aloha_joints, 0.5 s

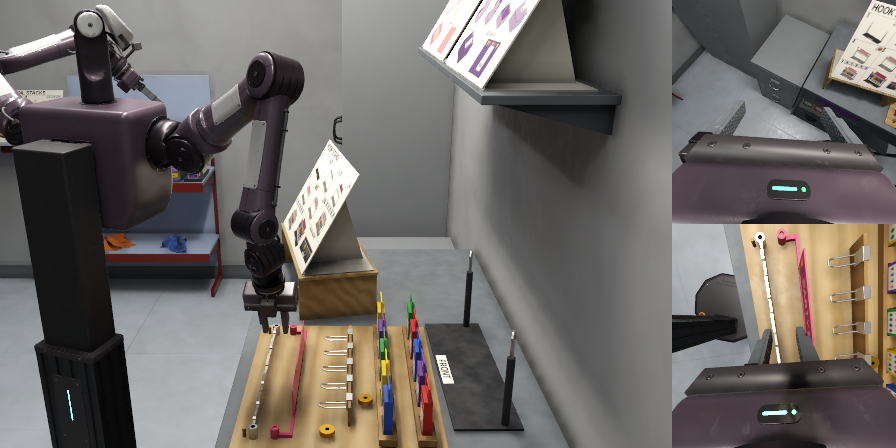R joints 18 129 -135 127 33 14 50, -3 -450 128, 33 7 -94, 26 -97 1, 34. L joints 143 58 -122 96 -53 31 97, 586 222 510, 48 -50 -72, -72 -69 0, 110. Torso joints 852. Base. Camera -1174 -1015 827, 89 32 -33, 34 -94 0
[2.497, 1.020, -2.126, 1.682, -0.928, 0.547, 1.688, 1.00, 0.322, 2.257, -2.360, 2.216, 0.573, 0.251, 0.866, 0.31, 0.852, 0.000, 0.000, 0.000]

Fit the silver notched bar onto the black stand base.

[2.497, 1.020, -2.126, 1.682, -0.928, 0.547, 1.688, 1.00, 0.331, 2.230, -2.442, 2.222, 0.620, 0.271, 0.773, 0.31, 0.852, 0.000, 0.000, 0.000]
